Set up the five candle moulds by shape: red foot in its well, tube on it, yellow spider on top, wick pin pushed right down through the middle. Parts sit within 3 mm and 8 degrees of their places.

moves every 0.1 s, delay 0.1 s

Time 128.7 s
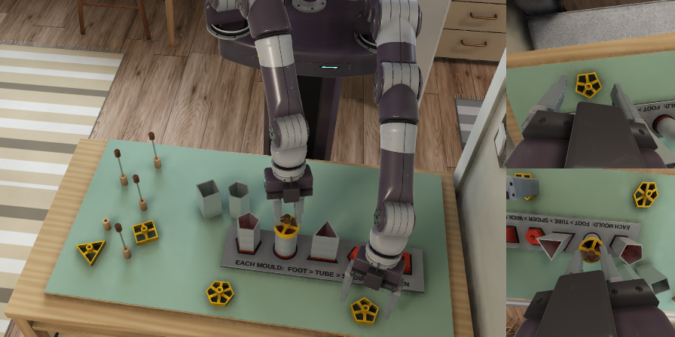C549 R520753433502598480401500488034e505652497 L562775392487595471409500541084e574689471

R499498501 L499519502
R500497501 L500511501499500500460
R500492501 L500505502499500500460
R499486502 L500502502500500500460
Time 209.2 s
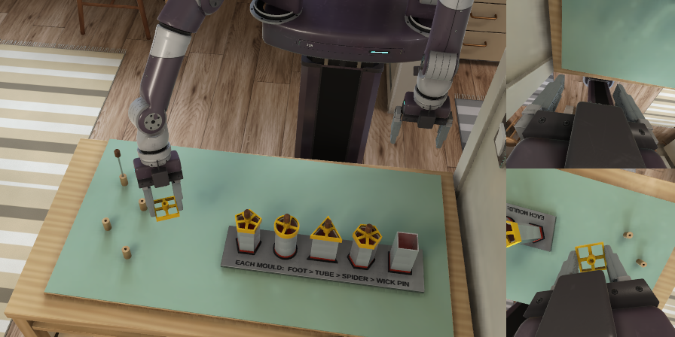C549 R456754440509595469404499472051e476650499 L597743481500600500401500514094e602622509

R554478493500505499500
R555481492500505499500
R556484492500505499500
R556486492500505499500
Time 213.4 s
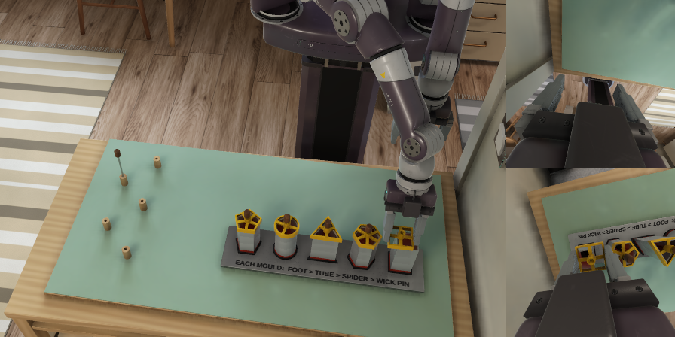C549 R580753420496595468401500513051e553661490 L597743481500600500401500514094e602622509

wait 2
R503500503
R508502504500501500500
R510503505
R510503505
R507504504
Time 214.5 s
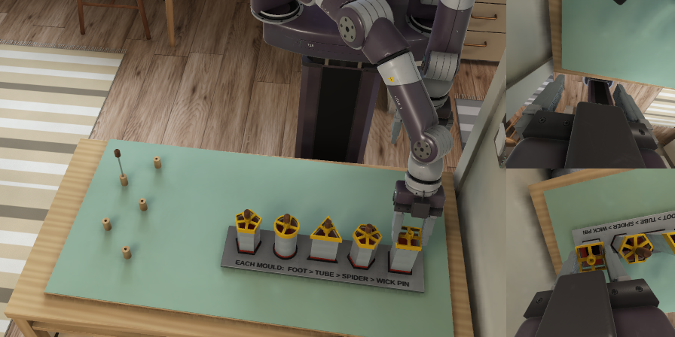C549 R585756422495595469401500514051e557665490 L597743481500600500401500514094e602622509

R499506501
R499505501
R499504501
hold
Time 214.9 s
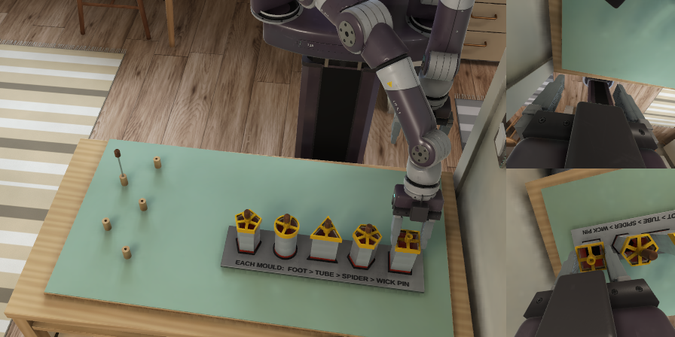C549 R585759422496595469401500514051e557667490 L597743481500600500401500514094e602622509

hold
R499500502501500500522
hold
hold
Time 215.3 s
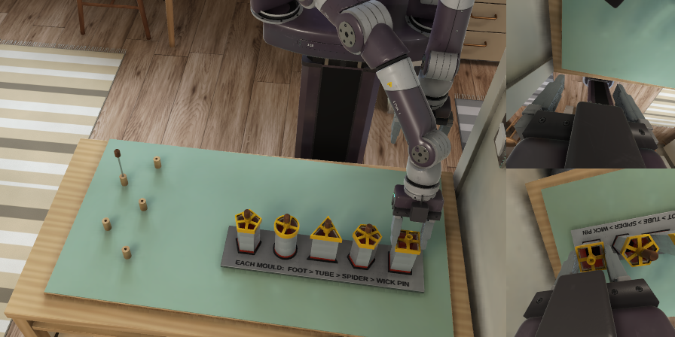C549 R585759422496595468401500514053e557668490 L597743481500600500401500514094e602622509

R500497501
hold
R499497501
R499493501
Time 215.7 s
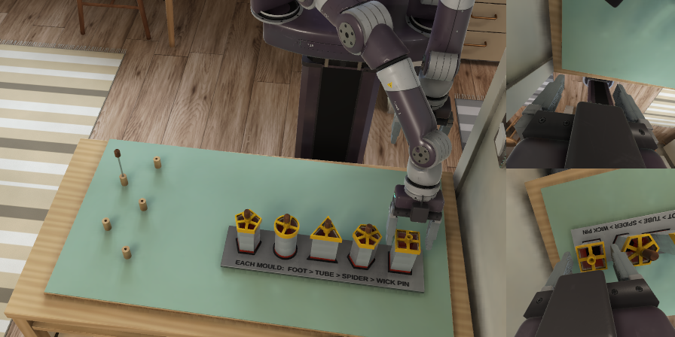C549 R585759422496595469401500514073e557668490 L597743481500600500401500514094e602622509

R498486501
R498474502
R494465504500500500466
R483462508
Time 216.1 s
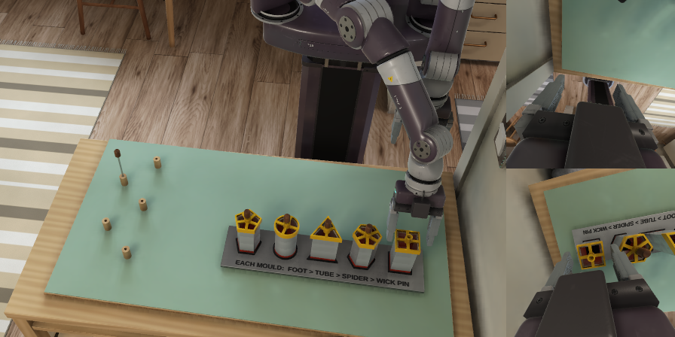C549 R585754422496595469401500514073e556663491 L597743481500600500401500514094e602622509

R469466512
R457475516
R450482518501500500500
R447489520
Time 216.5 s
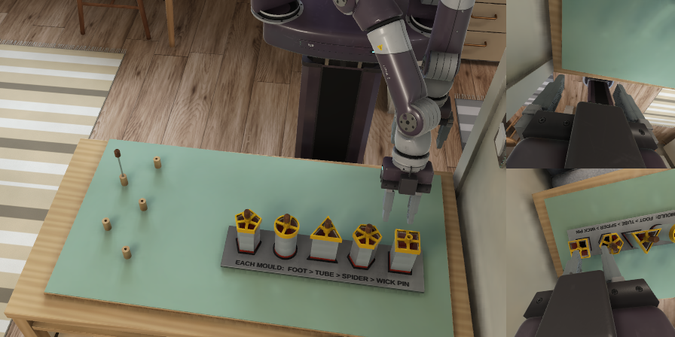C549 R574740426496595468401501514039e549644494 L597743481500600500401500514094e602622509

R447492520502501501500
R446495521502501501500
R446497520
R446499520502500500500
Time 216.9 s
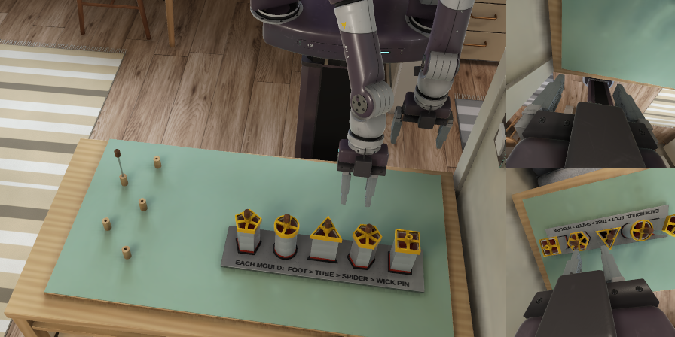C549 R552737434496595470401501514039e537632498 L597743481500600500401500514094e602622509

R447500520
R446501521
R447502520501500501500
R446502520
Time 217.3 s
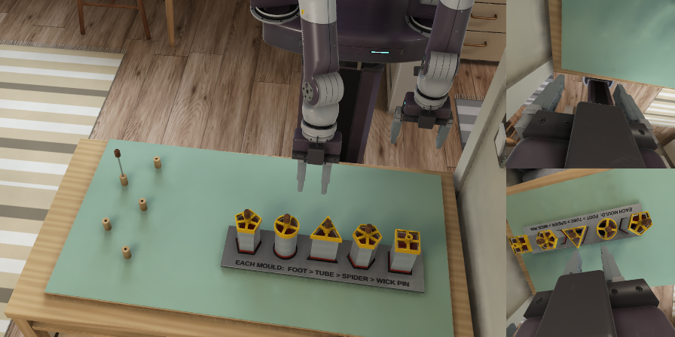C549 R530737442497596471401501514039e525626501 L597743481500600500401500514094e602622509

R447503520501500501500
R447503520
R447504519502500500500
R447504519
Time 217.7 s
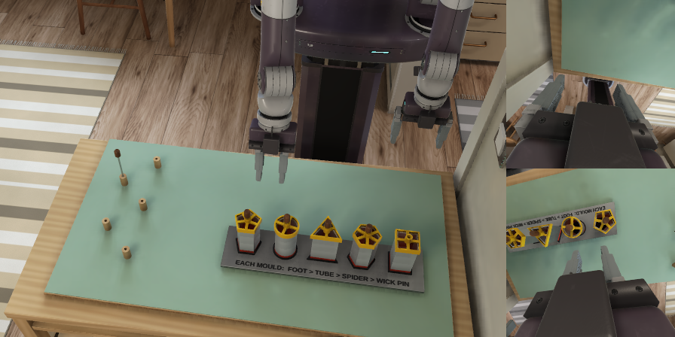C549 R508738450496596472401500514039e512623503 L597743481500600500401500514094e602622509

R446504520
R445505521501500501500
R446505521
R446505521
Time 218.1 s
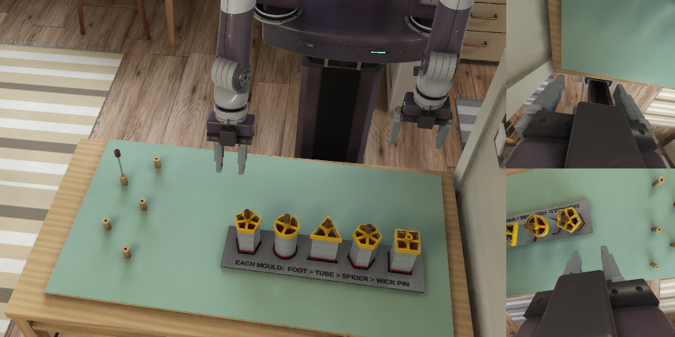C549 R486740458497596474401501514039e499624507 L597743481500600500401500514094e602622509

R447505521501501501500
R447506521
R447506521502500501500
R447505520
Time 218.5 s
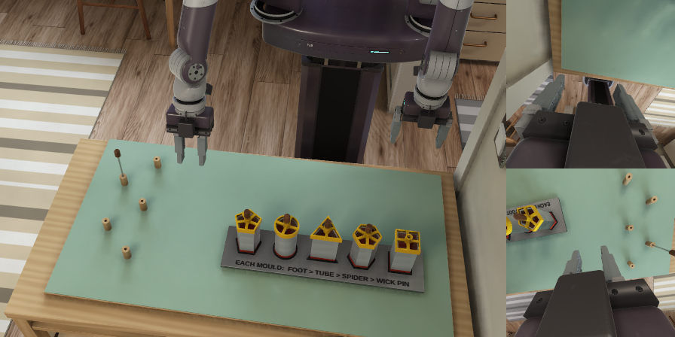C549 R464742466497597475401501514039e486627512 L597743481500600500401500514094e602622509

R448505520
R447506521
R448506520501500501500
R450506519
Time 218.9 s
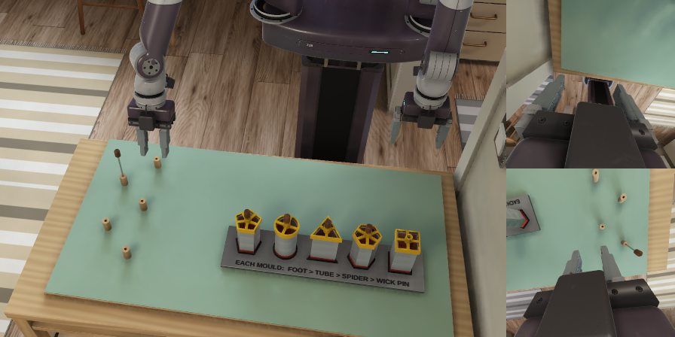C549 R442744474497597476401501514039e474632517 L597743481500600500401500514094e602622509

R454506518501501501500
R462506516501501501500
R471505512501500501500
R481504508
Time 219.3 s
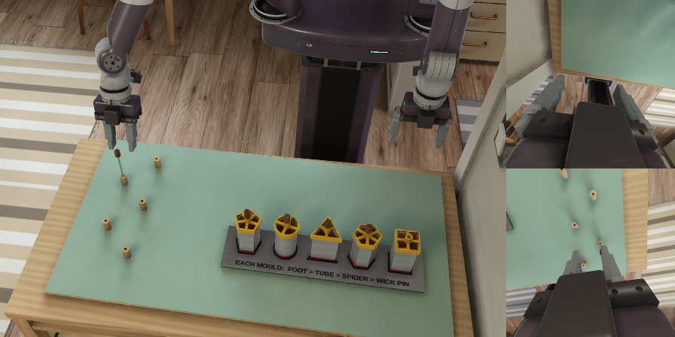C549 R423747481497597477401501514039e463639521 L597743481500600500401500514094e602622509

R489503505
hold
hold
R501499501
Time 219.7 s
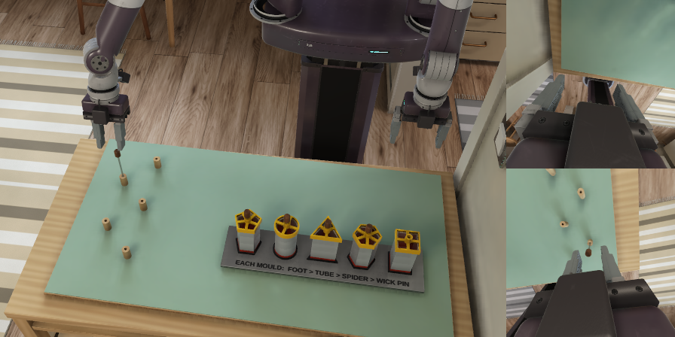C549 R417749483497597478401500513039e460642522 L597743481500600500401500514094e602622509

hold
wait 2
R502498501
R503498500
hold
